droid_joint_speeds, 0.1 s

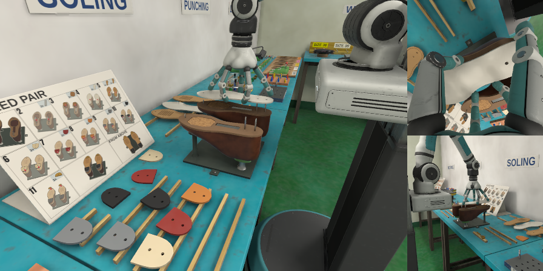R joints -15 4 139 0 36 -81, 390 90 981, 1 0 -100, -10 99 0, 79, tips 0 -48 147, 102 -33 138, 27 38 147, -28 39 147, -102 -33 138. Torso joints 719. Base. Camera 208 773 1209, 36 -80 -48, -91 -40 -1

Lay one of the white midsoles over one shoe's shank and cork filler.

[0.00, 0.14, 0.01, 0.00, -0.16, 0.00, 0.59, 0.000, 0.000, 0.000, 0.000, 0.000, 0.000, 0.000, 0.000, 0.000, 0.000, 0.000, 0.000, 0.000, 0.000, 0.000, 0.000, 0.000, 0.000, 0.00]
